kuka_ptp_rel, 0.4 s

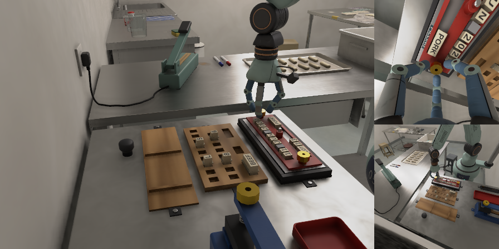R joints 38 19 124 9 32 -49, 298 -244 51, 0 1 -100, 100 5 0, 34, tips 0 -24 146, 22 13 147, -21 13 147. Torso joints 289. Base. Camera 560 527 420, -6 -89 -46, -100 8 -3

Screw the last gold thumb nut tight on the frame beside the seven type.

PTP_REL {A1 -0.18, A2 0.57, A3 -0.13, A4 -0.38, A5 -0.19, A6 -48.50}
GRIP(34.0)
